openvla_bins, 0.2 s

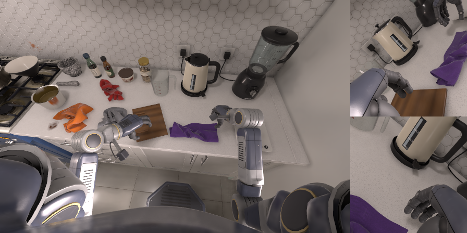R 203 23 674, -10 55 83, -5 -84 55, 46, tips 15 17 124, 21 77 125, 4 77 125, -12 78 122, -28 80 109. L -145 64 600, 16 35 92, -60 78 -19, 60, tips 15 -9 124, 24 -85 125, 7 -85 126, -10 -40 66, -22 -39 60. Base. Head 6 57. Camera 1095, 0 -54 -84

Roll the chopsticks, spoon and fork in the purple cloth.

122 132 130 128 132 132 150 128 124 128 128 131 128 128 131 128 128 131 128 128 132 128 128 128 128 128 128 128 162 128 128 128 128 128 128 128 128 128 128 128 128 128 128 128 128 128 128 128 128
